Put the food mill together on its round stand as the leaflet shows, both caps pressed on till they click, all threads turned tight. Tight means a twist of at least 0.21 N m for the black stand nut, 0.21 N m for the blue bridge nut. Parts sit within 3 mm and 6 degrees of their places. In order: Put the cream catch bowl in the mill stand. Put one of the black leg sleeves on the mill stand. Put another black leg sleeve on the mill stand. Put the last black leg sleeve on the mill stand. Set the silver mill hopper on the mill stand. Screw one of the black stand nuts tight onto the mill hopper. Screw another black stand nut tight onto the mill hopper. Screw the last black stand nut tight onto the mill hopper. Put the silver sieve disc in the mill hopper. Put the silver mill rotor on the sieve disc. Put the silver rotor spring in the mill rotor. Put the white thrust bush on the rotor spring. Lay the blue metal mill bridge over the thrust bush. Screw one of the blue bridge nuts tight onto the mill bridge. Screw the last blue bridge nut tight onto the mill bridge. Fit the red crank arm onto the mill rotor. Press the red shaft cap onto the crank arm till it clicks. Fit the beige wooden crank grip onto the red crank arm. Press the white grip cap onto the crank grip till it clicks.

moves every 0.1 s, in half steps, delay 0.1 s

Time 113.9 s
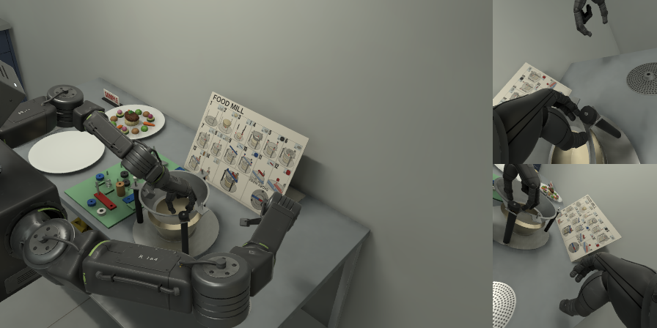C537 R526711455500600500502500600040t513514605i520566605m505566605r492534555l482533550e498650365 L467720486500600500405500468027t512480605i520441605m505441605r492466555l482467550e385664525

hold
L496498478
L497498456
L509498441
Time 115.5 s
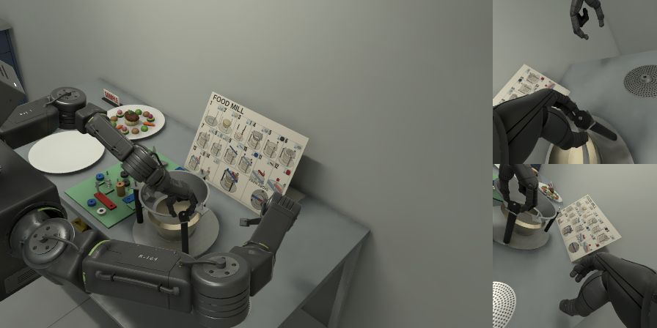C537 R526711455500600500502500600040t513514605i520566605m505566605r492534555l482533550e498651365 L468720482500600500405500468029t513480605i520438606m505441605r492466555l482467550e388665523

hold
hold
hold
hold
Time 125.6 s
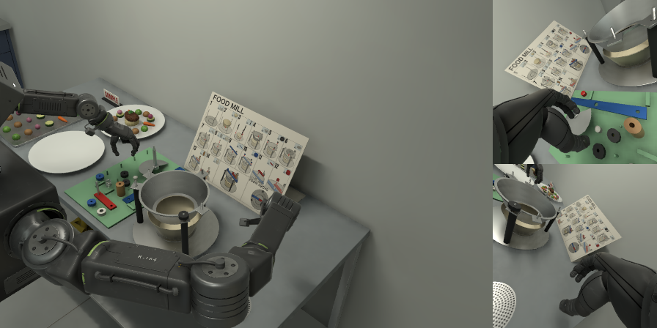C537 R525711455500600500502500600040t513514605i520566605m505566605r492534555l482533550e498651365 L409735566500600499403500475038t513486605i520435606m505436605r492466555l482468549e323670531

L486586518502474500500
L495566507502482500500
L498546500
L500530498
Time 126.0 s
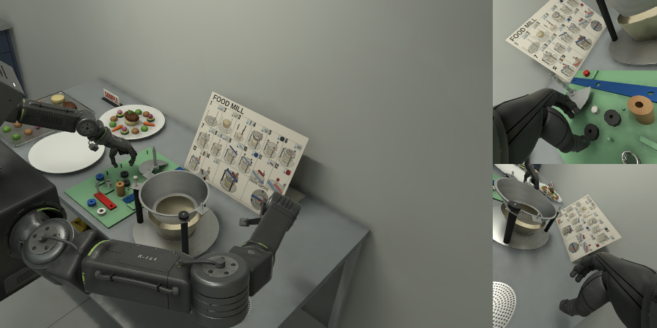C537 R526711455500600500502500600040t513514605i520566605m505566605r492534555l482533550e498651365 L407749570500600500408500461038t513486605i520435606m505436605r492466555l482468549e325673531

L500516498500498500500
L498508498
hold
hold
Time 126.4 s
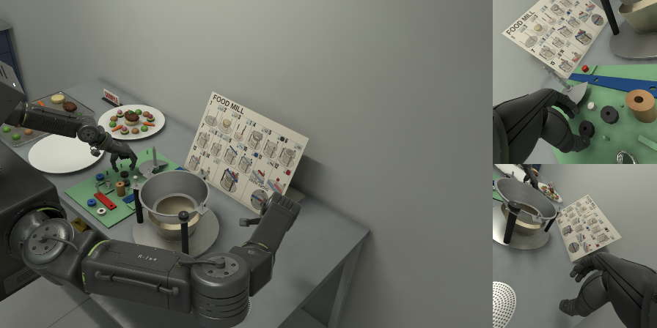C537 R525711455500600500502500600040t513514605i520566605m505566605r492534555l482533550e498651365 L407752570500600500409500460038t513486605i520435606m505436605r492466555l482468549e326674531

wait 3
L500498498
L502498498
hold
hold
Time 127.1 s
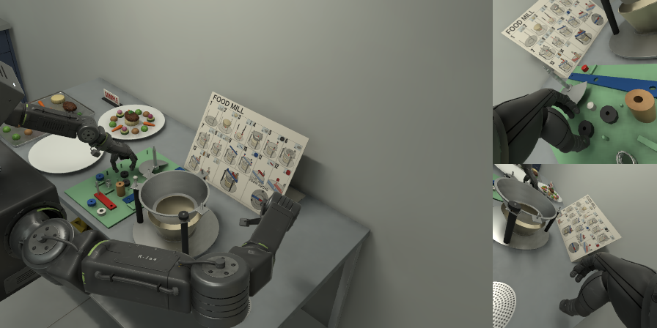C537 R525711455500600500502500600040t513514605i520566605m505566605r492534555l482533550e498651365 L407752570500600500409500460038t513486605i520435606m505436605r492466555l482468549e326674531

hold
L498506496
L498512496
L498522496
L498528498
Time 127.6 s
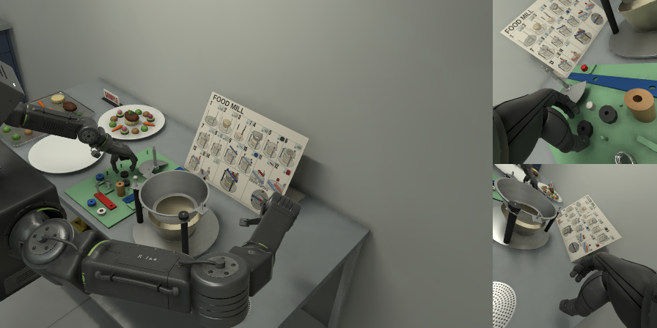C537 R525711455500600500502500600040t513514605i520566605m505566605r492534555l482533550e498651365 L407754570500600500409500460038t513486605i520435606m505436605r492466555l482468549e327675531

L498526498
L498520498
L498512498
hold
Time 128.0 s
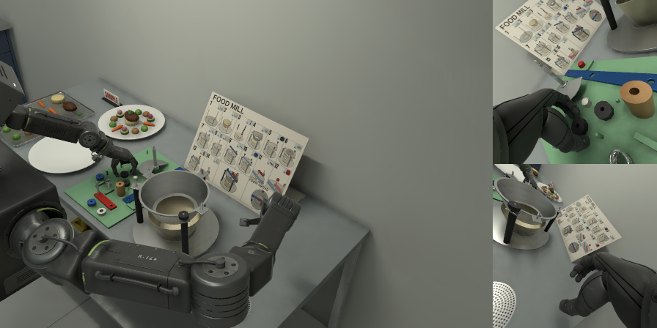C537 R526711455500600500502500600040t513514605i520566605m505566605r492534555l482533550e498651365 L407758570500600500409500460038t513486605i520435606m505436605r492466555l482468549e328677531

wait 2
Lt500497500i500504500m500502501
Lt500495500i500506500m500504501
Lt500495500i500506500m500505500
Lt500495500i500506500m500506500
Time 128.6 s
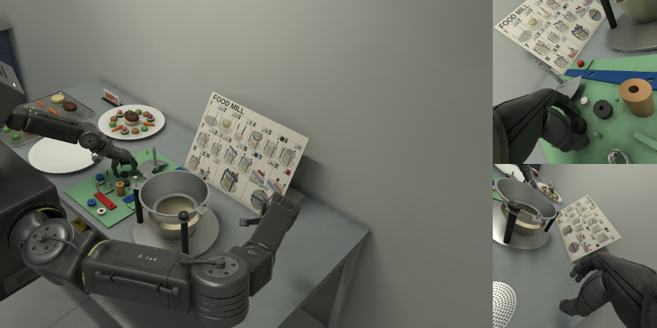C537 R526711455500600500502500600040t513514605i520566605m505566605r492534555l482533550e498651365 L407758570500600500409500460032t513483605i520440606m505438606r492466555l482468549e328677531

Lt500495500i500506500m500506500
Lt500495500i500507500m500506500
Lt500499500i500507500m500506500
Lt500496499i500503499m500502499
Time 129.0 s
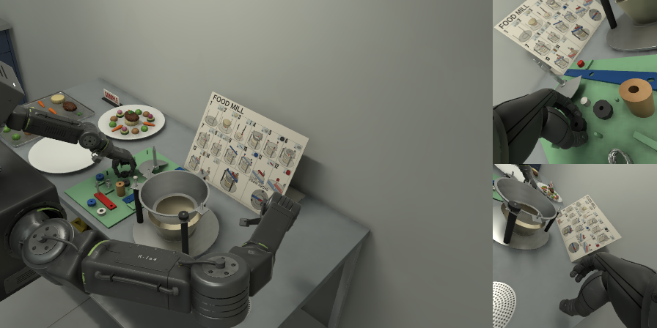C537 R525711455500600500502500600040t513514605i520566605m505566605r492534555l482533550e498651365 L407758570500600500409500460023t513480605i520446606m505444606r492466555l482468549e328677531

Lt501490497i499503498m500503498r500500498l500499499
Lt502484496i499504498m500504498l501500498
L500498498m500505498r500500497
L500488498t501487497i499507498m500507498l501500498
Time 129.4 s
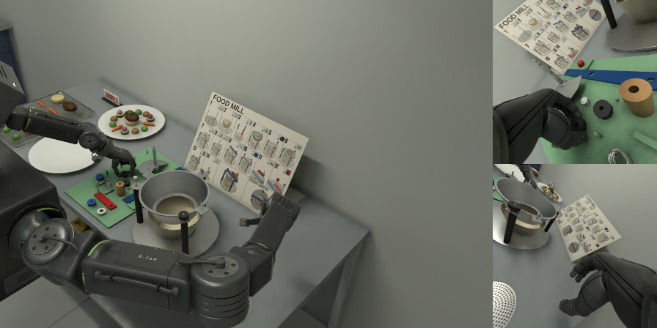C537 R526711455500600500502500600040t513514605i520566605m505566605r492534555l482533550e498651365 L407758570500600500409500460021t513478604i520446606m505444606r492466554l482467548e328677531

L502474496502498500500m500507497r500500498l501500498
L507448493502492500500r500500498
L519424486500486500500r500500498l500500498
L541400473500478500500
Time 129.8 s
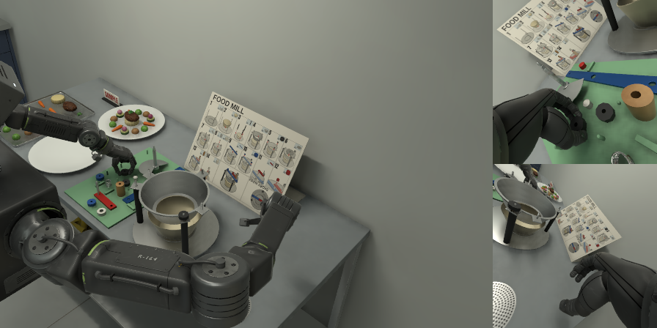C537 R526711455500600500502500600040t513514605i520566605m505566605r492534555l482533550e498651365 L408753569500600500409500458021t513478604i520446605m505444605r492466551l483467546e326674531

L566384460498470500500r500500498l500500498
L593380449500462500500e542468515
L610384439500456500500e575472520
L623394434500452500500r500499498l500499499e599478519
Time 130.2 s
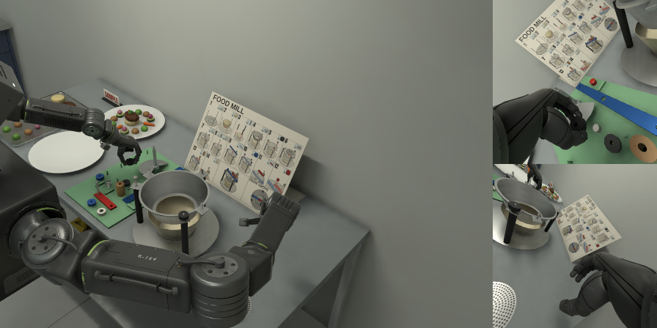C537 R525711455500600500502500600040t513514605i520566605m505566605r492534555l482533550e498651365 L418736563500600500418500443021t513478604i520446605m505444605r492467549l482467544e331670533

L629402429500450498500e620482515
L635410426500450498500e646480508
L638420422500450498500e659470496
Re500500502 L642428420500452500500e677442480
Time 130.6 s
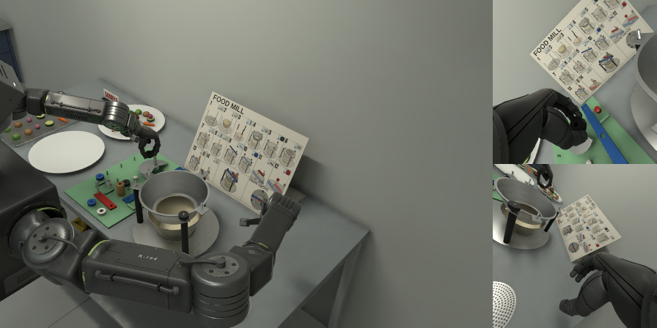C537 R526711455500600500502500600040t513514605i520566605m505566605r492534555l482533550e498651365 L439721552500600499436500423021t513478604i520446605m505444605r492466548l482466543e351666535

Re500498502 L642434418500454500500e685416461
L638446420500458500500e684406439
L629458427500462500500e672414420
L612476437502468498500e647440415
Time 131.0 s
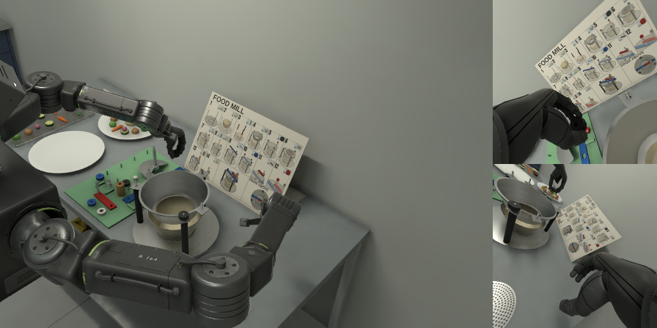C537 R526711455500600500502500600040t513514605i520566605m505566605r492534555l482533550e498651365 L462711540500600499457499410021t513478604i520446605m505444605r492466548l482466543e380653527

L593492447502474498500e619462416
L562510463502482498500e591482431
L538522478502488498500e561498451
L517526490
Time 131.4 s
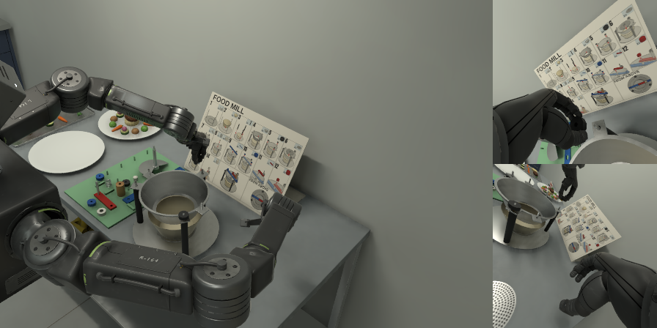C537 R526711454500600500502500600040t513514605i520566605m505566605r492534555l482533550e498651365 L477710531500600499470500405021t513478604i520446605m505444605r492466548l482466543e396648516

L506522495
L500516498
hold
L496504498
